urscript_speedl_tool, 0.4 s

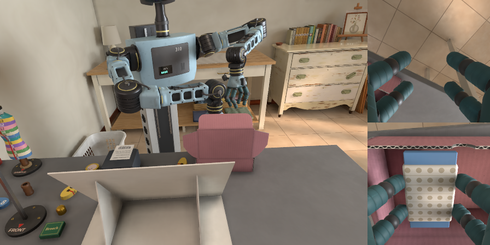R 94 490 733, -1 100 -7, 100 0 -7, 47, tips 18 -30 130, 19 33 131, -19 32 131, -19 -30 131. L 226 412 935, 6 99 -10, 85 0 53, 35, tips 18 25 131, 19 -26 131, -19 -25 131, -19 26 131. Base. Camera 1332, -3 47 88, 100 6 0

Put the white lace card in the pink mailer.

speedl(in_tool([-0.002, -0.001, 0.122, 0.00, 0.00, 0.00]), a=5) # right
rq_move(183) # right
set_thumb([0.000, 0.000, 0.000]) # right
set_index([0.000, 0.000, 0.000]) # right
set_middle([0.000, 0.000, 0.000]) # right
set_ring([0.000, 0.000, 0.000]) # right
speedl(in_tool([0.000, 0.000, 0.000, 0.00, 0.00, 0.00]), a=5) # left
rq_move(175) # left
set_thumb([0.000, 0.000, 0.000]) # left
set_index([0.000, 0.000, 0.000]) # left
set_middle([0.000, 0.000, 0.000]) # left
set_ring([0.000, 0.000, 0.000]) # left
set_base([0.000, 0.000, 0.000])
